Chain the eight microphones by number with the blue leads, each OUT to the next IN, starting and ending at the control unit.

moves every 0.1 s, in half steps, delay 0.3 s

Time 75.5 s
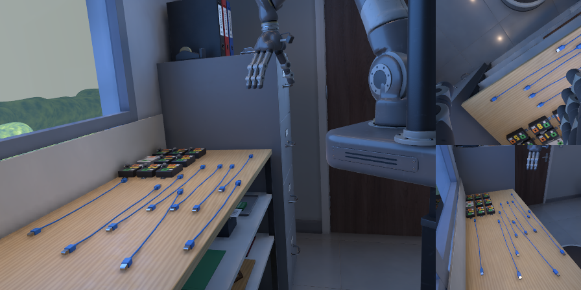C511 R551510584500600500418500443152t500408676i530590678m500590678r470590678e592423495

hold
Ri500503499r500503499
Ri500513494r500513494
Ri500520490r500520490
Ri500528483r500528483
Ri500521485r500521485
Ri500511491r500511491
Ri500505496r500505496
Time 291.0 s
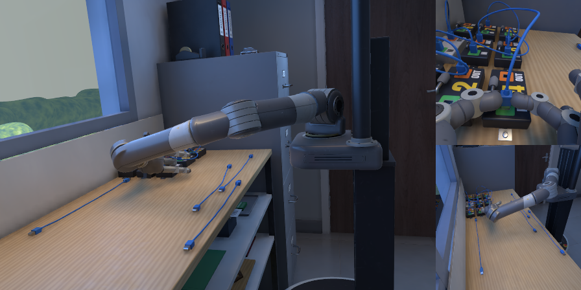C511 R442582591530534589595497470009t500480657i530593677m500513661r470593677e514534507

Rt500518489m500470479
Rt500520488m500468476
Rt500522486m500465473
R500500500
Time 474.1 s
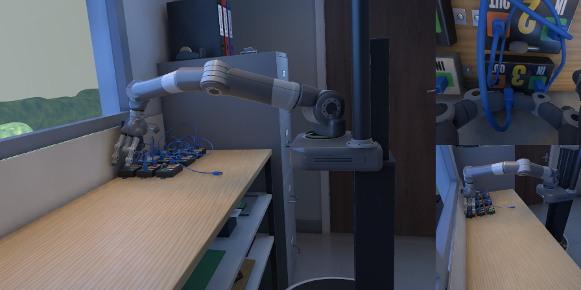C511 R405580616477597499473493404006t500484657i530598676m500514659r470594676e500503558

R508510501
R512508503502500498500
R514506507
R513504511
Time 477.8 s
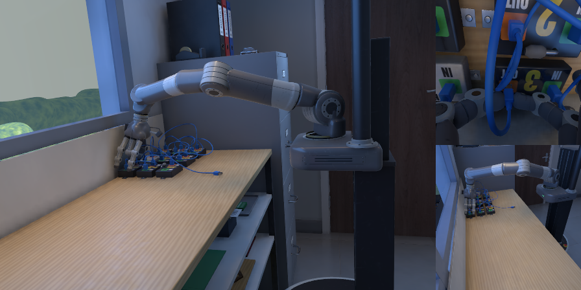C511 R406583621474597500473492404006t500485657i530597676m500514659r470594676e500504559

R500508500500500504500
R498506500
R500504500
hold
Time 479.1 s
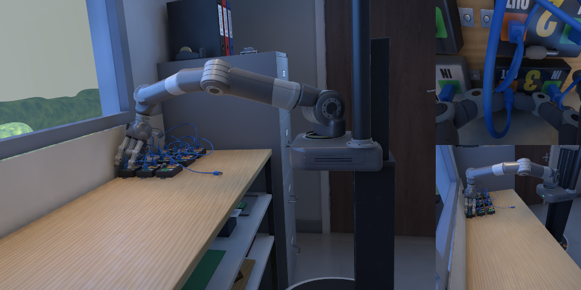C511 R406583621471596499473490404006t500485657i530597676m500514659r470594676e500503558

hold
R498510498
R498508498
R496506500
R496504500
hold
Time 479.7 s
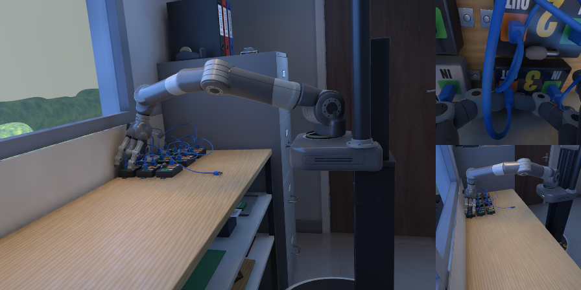C511 R406583621470596499473490404006t500485657i530597676m500514659r470594676e500503557

R498502502
R500502500
R498504500
R498506500
R500508500
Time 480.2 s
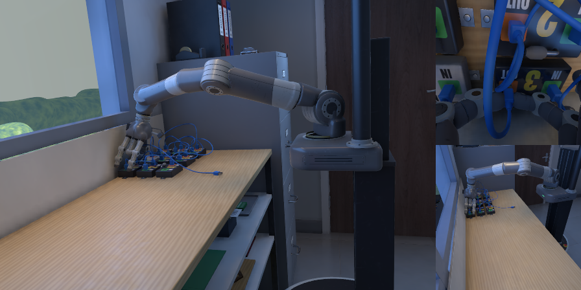C511 R406583621471596499473490404006t500485657i530597676m500514659r470594676e500503558

hold
R500506500
R502504500
R502504502
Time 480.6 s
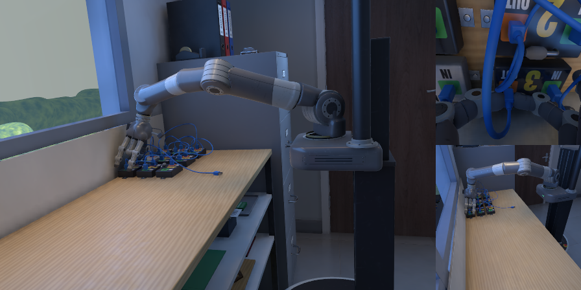C511 R406583621470595499473490404006t500485657i530597676m500514659r470594676e500502558

R504502500
R504502498
hold
R502500498
hold
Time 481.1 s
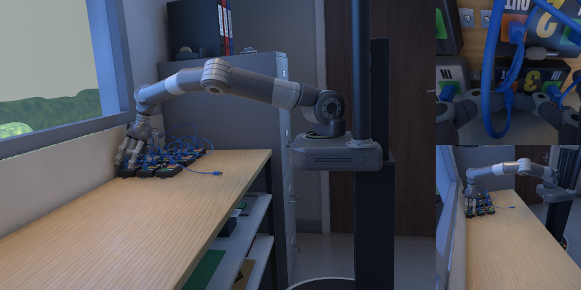C511 R406583621470595499473490404006t500485657i530597676m500514659r470594676e500502557

R500504500
R500506500
hold
R500508498
R498506498
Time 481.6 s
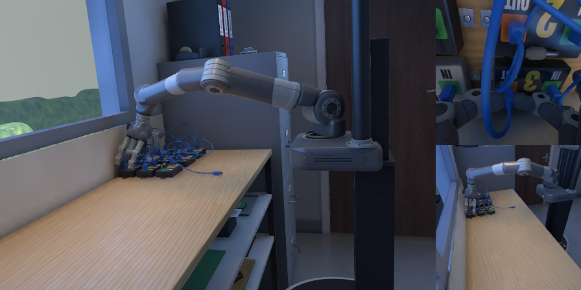C511 R406583621470595499473490404006t500485657i530597676m500514659r470594676e500502557

R496504496
hold
R496502494
R492500496
R492502496
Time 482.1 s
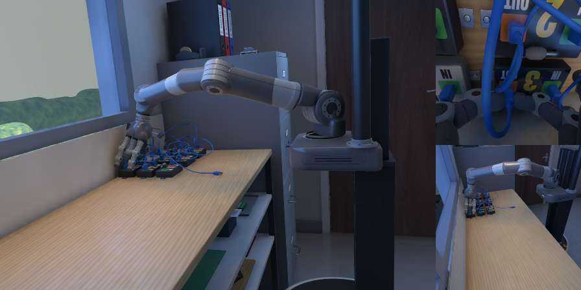C511 R406583621471596499473490404006t500485657i530597676m500514659r470594676e500502557

R492500496
R494500496
R498502498
R498506498
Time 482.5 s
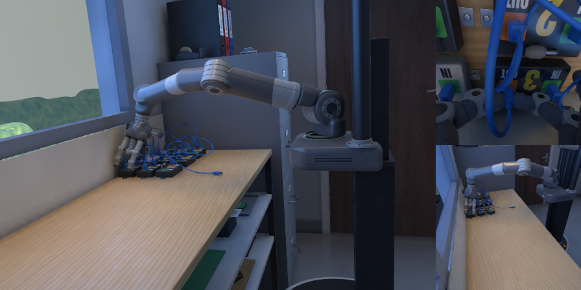C511 R406582621471596499473491404006t500484657i530597676m500514659r470594676e500503558

hold
R498508498
hold
R496504498
R494504500
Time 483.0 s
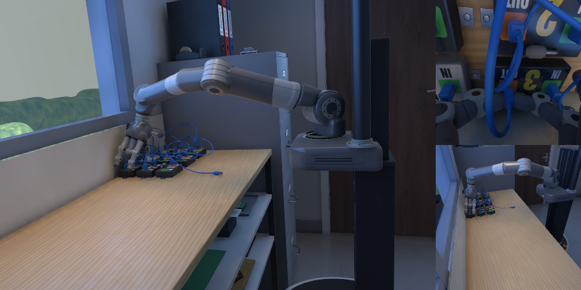C511 R406583621470596499473490404006t500485657i530597676m500514659r470594676e500502558

R496504502
R496502502
R498502500
R498504500
R498506498
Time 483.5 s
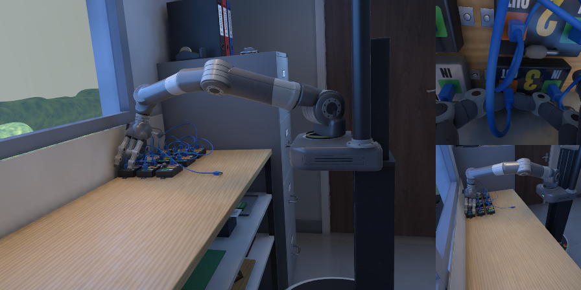C511 R406583621471596499473490404006t500485657i530597676m500514659r470594676e500503558

hold
R498508500
R500506502
R500504504
hold
R502502506
R504502504
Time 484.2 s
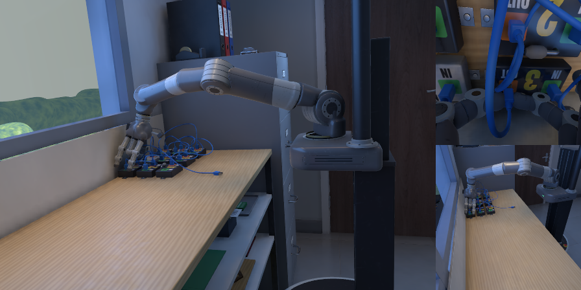C511 R406583621470596498473490404006t500485657i530597676m500514659r470594676e500502558

R502504502
R502506500
hold
R502508500
hold
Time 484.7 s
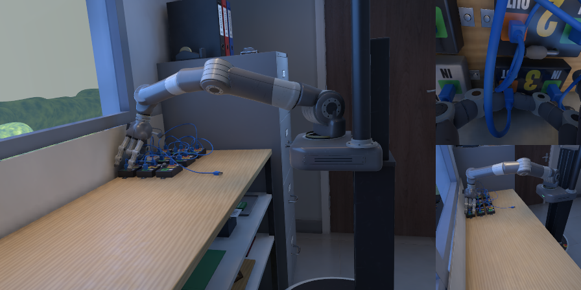C511 R406583621470595498473490404006t500485657i530597676m500514659r470594676e500502558

R504506502
R506504502
R508504502
R508502502
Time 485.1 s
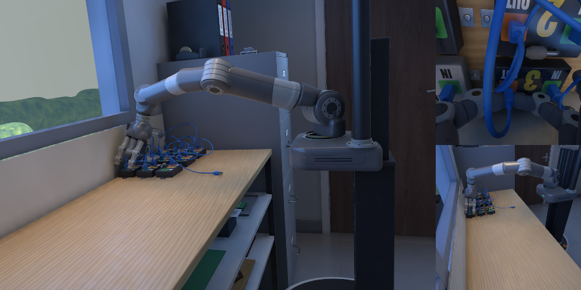C511 R406583621470595498473490404006t500485657i530597676m500514659r470594676e500502557

R502502502
R500504502
R500506502
hold
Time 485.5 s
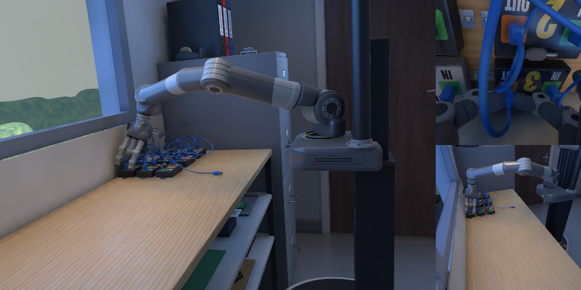C511 R406583621470595498473490404006t500485657i530597676m500514659r470594676e501502557

R500508500
R502506500
R502504500
R502504498
R502502496
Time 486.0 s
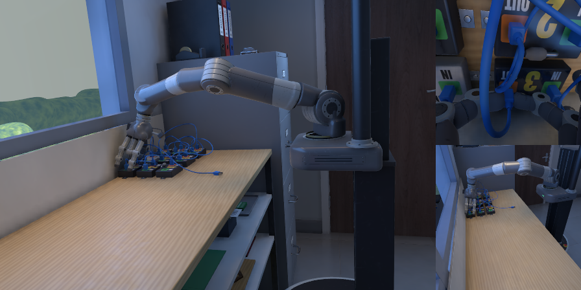C511 R407583621470595499473490404006t500485657i530597676m500514659r470594676e501502557

hold
hold
R500504500
R500506500
R500508500
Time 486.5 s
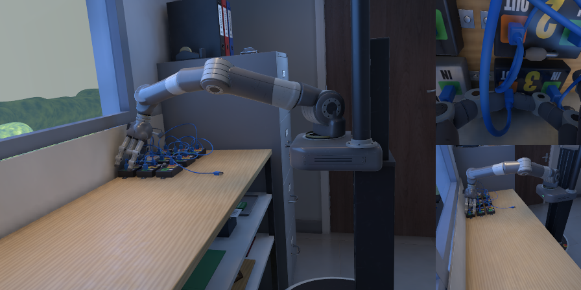C511 R407583620470595499473490404006t500485657i530597676m500514659r470594676e501502557

hold
R500508498
R498506494
hold
R497504492
R497502492
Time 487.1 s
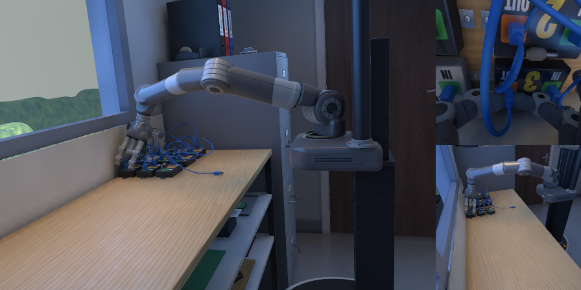C511 R406583620470595499473490404006t500485657i530597676m500514659r470594676e501502557

R496502496
R498504498
R498506498
hold
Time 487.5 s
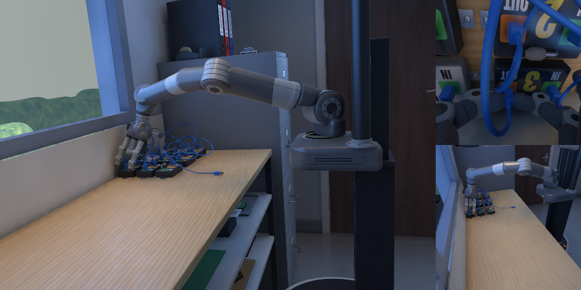C511 R406583620471596499473491404006t500485657i530597676m500514659r470594676e501502557

R496508498
R496506496
R492504494
R496504496
R498506498
hold
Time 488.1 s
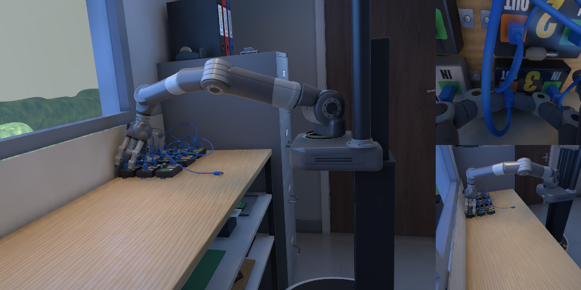C511 R406583620471596499473491404006t500485657i530597676m500514659r470594676e500502557

R498508498
hold
R496508498
R494506498
R496506498
hold
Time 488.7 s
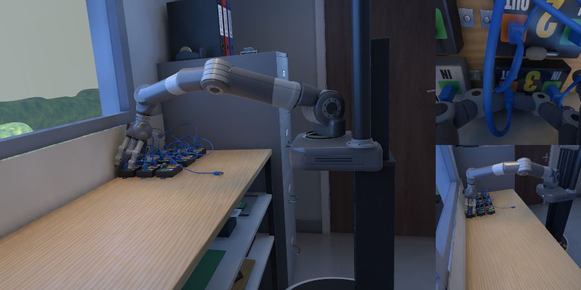C511 R406583621470596499473490404006t500485657i530597676m500514659r470594676e500502558

R498506498
R498508498
hold
R496504498
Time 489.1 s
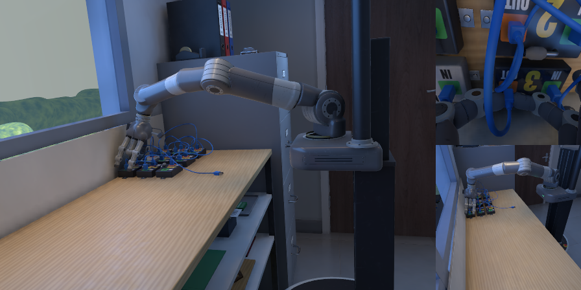C511 R406583621471596499473490404006t500485657i530597676m500514659r470594676e500502558

R492504499
R490504497
R492502499
R496500500
R498504500
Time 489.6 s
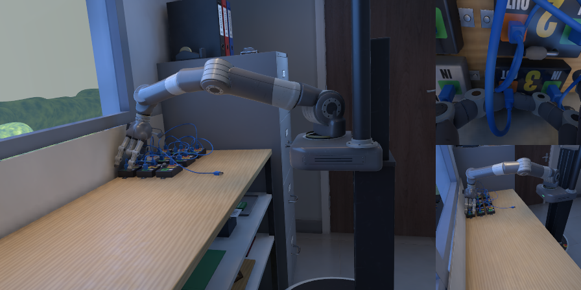C511 R406583621471596499473490404006t500485657i530597676m500514659r470594676e500503558

R498506500
hold
R498508498
R498508500
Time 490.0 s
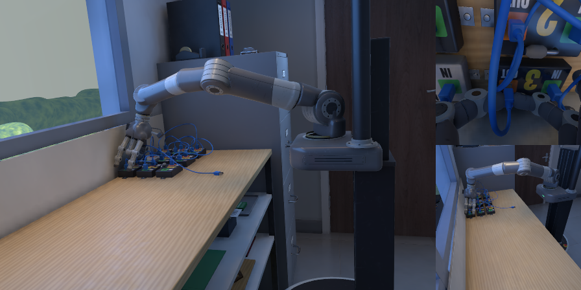C511 R406583621471596499473490404006t500485657i530597676m500514659r470594676e500502558

R496504502
R494504504
hold
R496502504
R500502502
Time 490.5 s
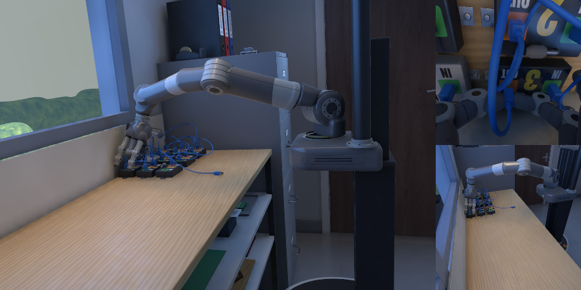C511 R406583621471596499473490404006t500485657i530597676m500514659r470594676e500502559

R500504502
R500506502
R500508502
hold
R500506504
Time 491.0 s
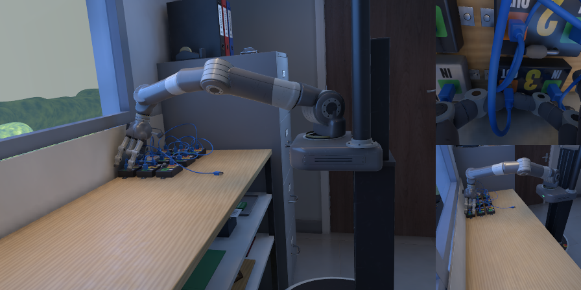C511 R406583621471596498473490404006t500485657i530597676m500514659r470594676e500502558

R501504508
R499504508
R501502510
R504502506
R504504504
R504506502
hold
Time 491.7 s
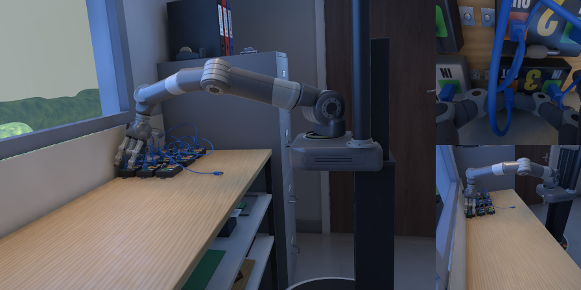C511 R406583621470595498473490404006t500485657i530597676m500514659r470594676e500502558

R502508502
hold
R504506504
hold
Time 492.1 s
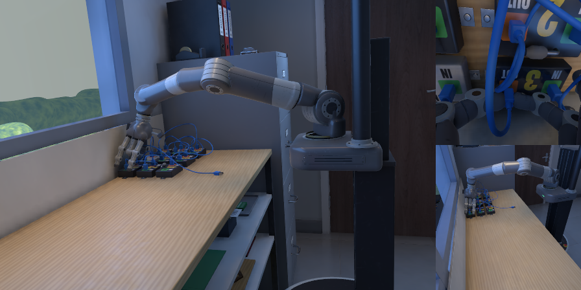C511 R406583621470595498473490404006t500485657i530597676m500514659r470594676e500502558

hold
R504514504498500500500
R502520504496500500500
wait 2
R502518504
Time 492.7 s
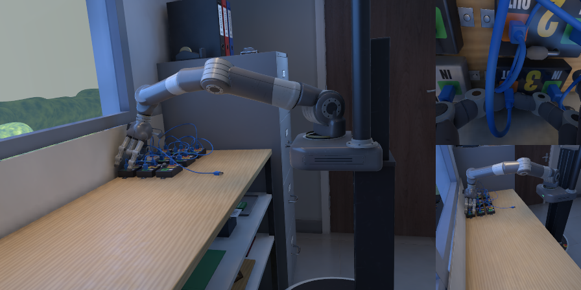C511 R406583621469595497473488404006t500485657i530597676m500515659r470594676e500502559

R502522504
hold
hold
hold
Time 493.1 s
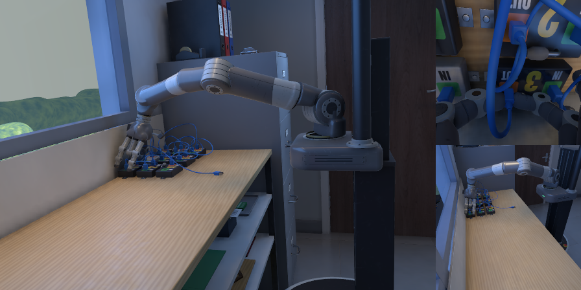C511 R406584621469595497473488404006t500485657i530597676m500515659r470594676e500502559

R502514504t500520487i500502499m500466476r500503499
R502508504t500510493i500513492m500480488r500512494
R502506504t500497499i500517490m500499498r500522488
Rt500492501i500522485m500507501r500521487
R502500504500500498500t500491502m500508502r500516489
R500492502502498496500t500492502i500509493m500507502r500511491
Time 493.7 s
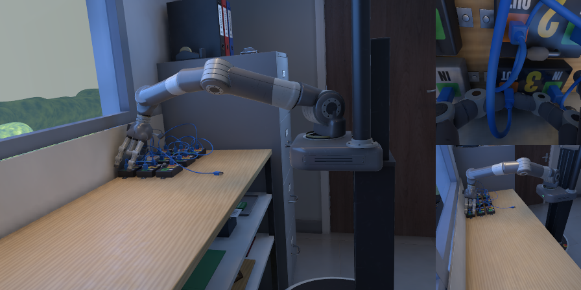C511 R406584621470595497473488404007t500485657i530604672m500514659r470601673e500502559

R498484498502498494500i500505496m500503501
R496482496504498492500t500498501m500499500
R496486498504498492500t500501500
R498490498
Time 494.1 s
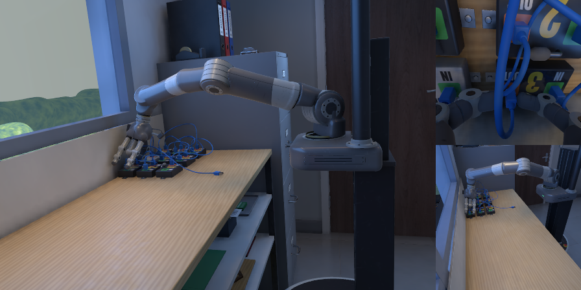C511 R406582621473596498473490404024t500476658i530623659m500523660r470623658e500502560

R500496498500500498500
hold
R500500500
hold
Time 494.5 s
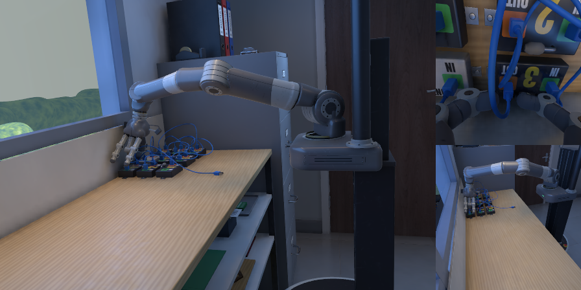C511 R406580621476597499474493404022t500476658i530625657m500521660r470625657e500503561

Rt500504500m500496500
R500498500m500495500
R498496498t500504500m500495500
Rt500504500m500495500
Rm500495500
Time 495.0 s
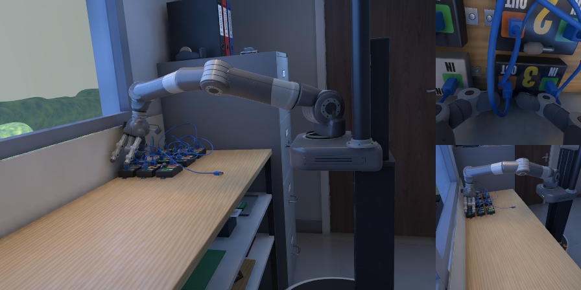C511 R406580620477597499474493404018t500478658i530625657m500519660r470625657e500503561

Rt500504500m500495500
Rt500499500m500495500
Rm500495500
Rt500504497i500499501m500493495r500499501
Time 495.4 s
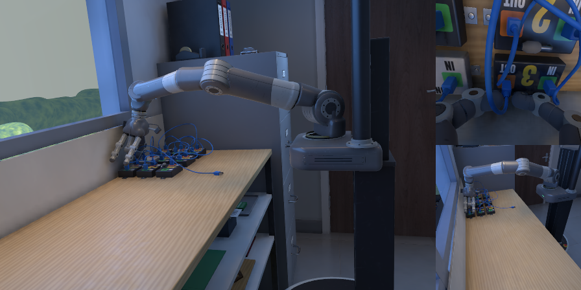C511 R405580620477597499474493404008t500482658i530625657m500513660r470625657e500503561

Rt500515492i500495504m500480486r500494505
Rt500523485i500493506m500469474r500493506
Rt500525483i500493506m500465470r500492506
Rt500526482i500492506m500463468r500492506
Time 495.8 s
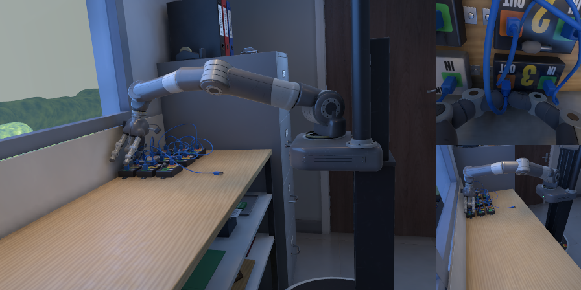C511 R405580620477597499474493404006t500482658i530624657m500510661r470624657e500503561

Ri500492506r500492506
R500504500i500492506r500492505
R500510500i500492505m500462467r500492505
R500518500i500493505r500492505
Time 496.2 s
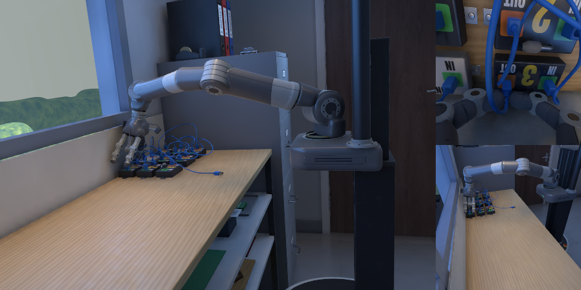C511 R406579620477597499474493404005t500483659i530615665m500511661r470614665e500503561

R500528500r500492505
R500536500i500496502r500492505
R502538500i500502499m500462468r500493503
R502544500i500502498
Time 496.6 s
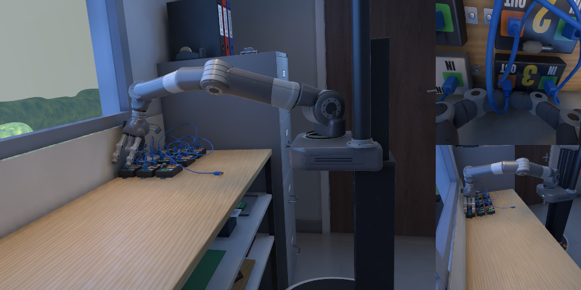C511 R406580620476597500474493404005t500483659i530607671m500512661r470605671e500503561

R500546500i500499500r500497501
R502546500
R502548500i500495503r500498501
R502548500i500495503
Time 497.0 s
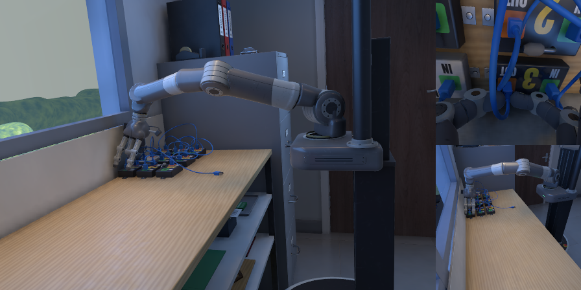C511 R405582620475597500474493404005t500484658i530606671m500512661r470596675e499504561

hold
hold
R502526498t500513493i500500499m500477488
R502508498t500500501i500502499m500498500
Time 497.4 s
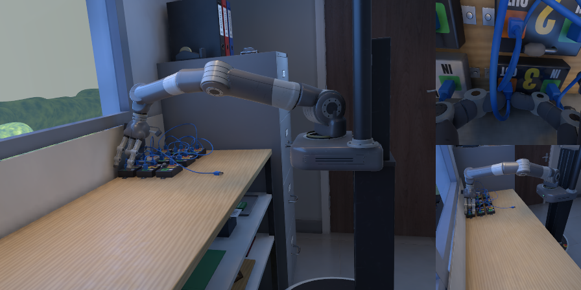C511 R405582620475597500474493404006t500484657i530600674m500513660r470595676e499504561

R502504500t500499500i500502499m500501500
R502502500t500497499m500503500
R502496500t500496499m500504500
R500486500t500492500i500507496m500509500r500509496
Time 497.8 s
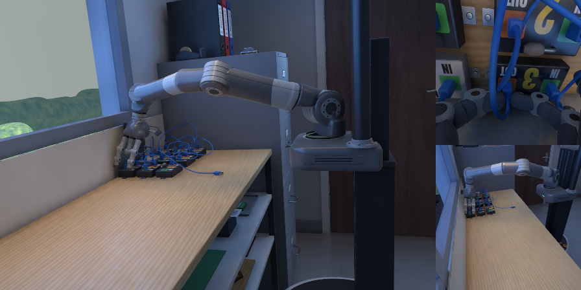C511 R405582620476597499474493404006t500483658i530600674m500512660r470595676e500504561

R502470500500498500500t500486501i500514491m500515500r500517491
R506456498500496500500t500489501i500518488r500520488
R514446495500486502500r500516489
R525444488500474502500i500510492r500514490
